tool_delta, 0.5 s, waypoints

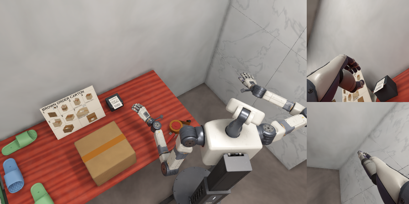R 715 1399 1084, -1 95 31, -3 -31 95, 30, tips 55 104 75, 27 144 97, 4 154 102, -18 145 98, -40 123 85. L -107 1528 961, -71 44 55, 24 89 -40, 32, tips 15 -23 124, 21 -70 126, 4 -70 125, -12 -71 121, -27 -73 110. Base. Camera 1724, 1 83 56, 100 -2 0

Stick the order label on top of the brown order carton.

R500500500500500500499i500500500m500500500r500499501l500499500 L464539655499499500501t500501500i500500500m500500501r500500500l500500500
